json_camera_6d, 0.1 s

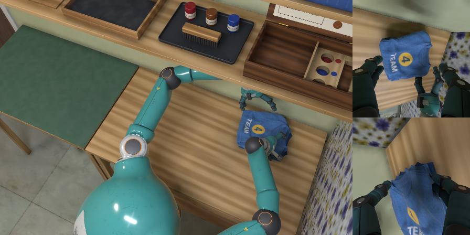R 436 124 1548, 60 7 80, -49 82 30, 85, tips 0 -51 145, 12 50 147, -12 51 147. L 353 -45 1545, 40 58 71, 84 7 -53, 119, tips 0 68 146, 12 -67 147, -12 -68 147. Base. Camera 1506, -7 -51 -86
{"right": {"position": [0.436, 0.124, 1.548], "rotation": [0.632, 0.573, -0.522, -0.492, 0.817, 0.300], "gripper": 0.085, "thumb": [0.000, -0.051, 0.145], "index": [0.012, 0.050, 0.147], "middle": [-0.012, 0.051, 0.147]}, "left": {"position": [0.353, -0.045, 1.545], "rotation": [0.356, -0.812, 0.463, 0.844, 0.067, -0.532], "gripper": 0.119, "thumb": [0.000, 0.068, 0.146], "index": [0.012, -0.067, 0.147], "middle": [-0.012, -0.068, 0.147]}, "base": [0.000, 0.000, 0.000]}

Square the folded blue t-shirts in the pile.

{"right": {"position": [0.439, 0.117, 1.551], "rotation": [0.632, 0.574, -0.521, -0.492, 0.816, 0.303], "gripper": 0.085, "thumb": [0.000, -0.052, 0.146], "index": [0.012, 0.050, 0.147], "middle": [-0.012, 0.050, 0.146]}, "left": {"position": [0.353, -0.045, 1.545], "rotation": [0.356, -0.812, 0.463, 0.844, 0.067, -0.533], "gripper": 0.118, "thumb": [0.000, 0.068, 0.146], "index": [0.012, -0.067, 0.147], "middle": [-0.012, -0.068, 0.147]}, "base": [0.000, 0.000, 0.000]}
